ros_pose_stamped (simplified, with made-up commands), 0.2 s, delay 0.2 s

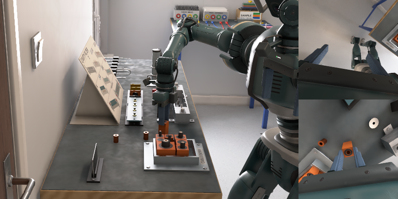R 306 -314 56, -1 0 -100, -74 -67 1, 29. L 283 305 346, 0 0 -100, 0 -100 0, 110. Base. Camera 931 1109 696, -35 -87 -34, -93 36 3
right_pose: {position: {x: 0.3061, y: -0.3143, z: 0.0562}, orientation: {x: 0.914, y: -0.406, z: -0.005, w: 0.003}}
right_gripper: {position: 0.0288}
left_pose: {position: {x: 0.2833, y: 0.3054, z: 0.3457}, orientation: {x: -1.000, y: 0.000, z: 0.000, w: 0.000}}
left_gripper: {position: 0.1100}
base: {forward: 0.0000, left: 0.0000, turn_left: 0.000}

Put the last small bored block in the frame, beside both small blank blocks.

right_pose: {position: {x: 0.3067, y: -0.3139, z: 0.0733}, orientation: {x: 0.914, y: -0.406, z: -0.005, w: 0.003}}
right_gripper: {position: 0.0169}
